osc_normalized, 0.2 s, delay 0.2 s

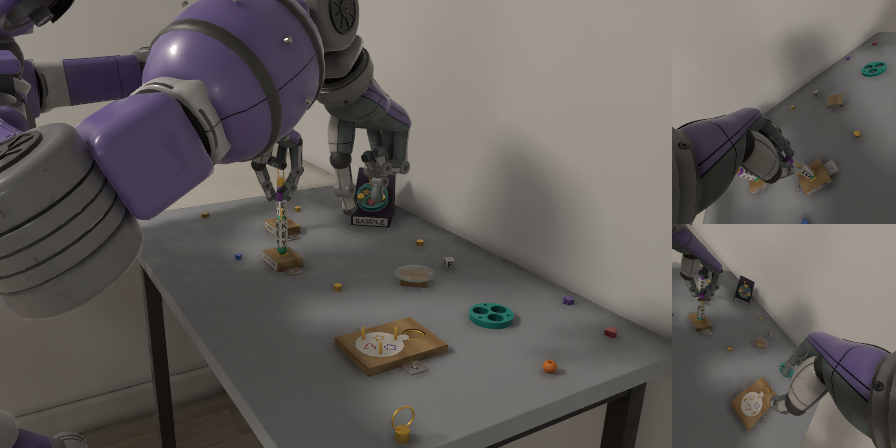R 451 -333 1001, 1 0 -100, 92 39 1, 21, tips 15 22 124, 15 72 125, 7 43 74, -10 40 66. L 482 -25 919, 1 0 -100, -100 -1 -1, 5, tips 14 -35 124, 24 -56 126, 6 -54 125, -10 -44 55. Base. Camera 98 -922 1214, 45 83 -34, 88 -47 0

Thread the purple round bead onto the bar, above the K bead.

[0.000, 0.000, 0.000, 0.000, 0.000, 0.000, 0.55, 0.000, 0.000, 0.000, 0.000, 0.000, 0.000, 0.000, 0.000, 0.000, 0.000, 0.000, 0.000, 0.002, -0.008, -0.012, 0.000, 0.000, 0.000, 1.00, 0.000, 0.000, 0.000, 0.000, 0.000, 0.000, 0.000, 0.000, 0.000, 0.000, 0.000, 0.000, 0.000, 0.000, 0.000]
